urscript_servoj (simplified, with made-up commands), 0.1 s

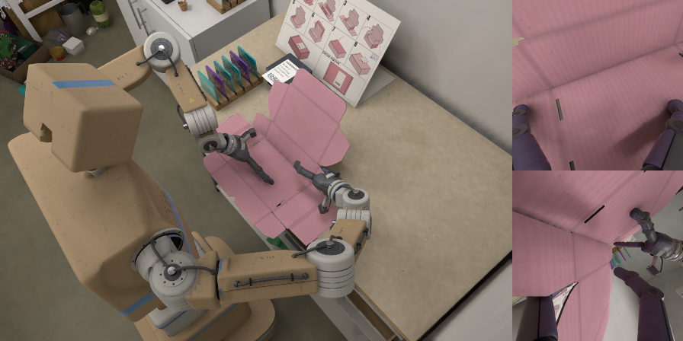R joints 90 37 -129 76 15 40 27, 500 -115 916, 12 91 -40, -76 34 55, 50, tips 0 -34 146, 0 33 147. L joints 102 -1 -126 107 -49 -41 -96, 445 32 849, 61 -22 -76, -34 -94 0, 126, tips 0 101 126, 0 -103 128. Torso joints 471. Base. Camera 60 -624 1968, 25 48 -84, 79 -60 -11
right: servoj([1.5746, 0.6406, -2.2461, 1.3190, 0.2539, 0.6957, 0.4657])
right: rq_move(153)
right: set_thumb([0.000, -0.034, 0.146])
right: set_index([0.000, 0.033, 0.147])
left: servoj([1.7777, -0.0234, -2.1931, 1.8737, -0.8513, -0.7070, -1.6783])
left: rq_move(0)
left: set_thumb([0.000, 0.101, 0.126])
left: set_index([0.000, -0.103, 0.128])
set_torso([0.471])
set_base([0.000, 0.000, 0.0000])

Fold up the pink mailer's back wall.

right: servoj([1.6056, 0.6538, -2.2459, 1.3801, 0.1789, 0.6605, 0.2624])
right: rq_move(184)
right: set_thumb([0.000, -0.028, 0.145])
left: servoj([1.7596, -0.0339, -2.2025, 1.8562, -0.8525, -0.7121, -1.6727])
left: set_thumb([0.000, 0.100, 0.127])
left: set_index([0.000, -0.098, 0.131])
set_base([0.000, 0.000, -0.0002])
